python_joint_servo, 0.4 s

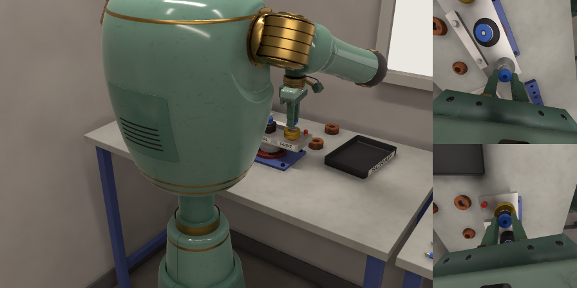R joints 68 19 -89 90 98 -100 6, 424 -53 156, 0 0 -100, -99 -12 0, 26. L joints 60 30 -76 97 99 -108 149, 423 122 166, -2 -3 -100, -78 62 0, 26. Torso joints 500. Base. Camera -816 -722 798, 70 55 -46, 61 -79 -3
right.servo_j([1.185, 0.333, -1.553, 1.568, 1.717, -1.749, 0.108])
right.gripper.move(0.026)
left.servo_j([1.043, 0.529, -1.327, 1.694, 1.731, -1.884, 2.607])
left.gripper.move(0.026)
torso.move(0.500)
base.move(0.000, 0.000, 0.000)

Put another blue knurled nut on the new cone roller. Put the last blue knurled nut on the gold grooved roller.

right.gripper.move(0.000)
left.servo_j([1.043, 0.532, -1.326, 1.690, 1.733, -1.883, 2.597])
left.gripper.move(0.000)
